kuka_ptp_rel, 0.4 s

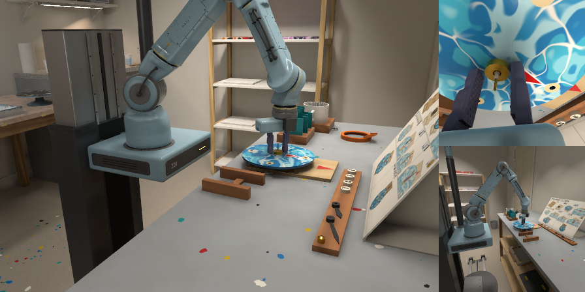R joints -20 35 -23 118 15 37 18, 506 18 49, 0 0 -100, 74 67 0, 33. Torso joints 524. Base. Camera 766 -926 364, -42 86 -30, 90 43 -1

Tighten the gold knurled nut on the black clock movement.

PTP_REL {A1 9.85, A2 -2.62, A3 13.90, A4 2.40, A5 -13.84, A6 -4.18, A7 -33.56}
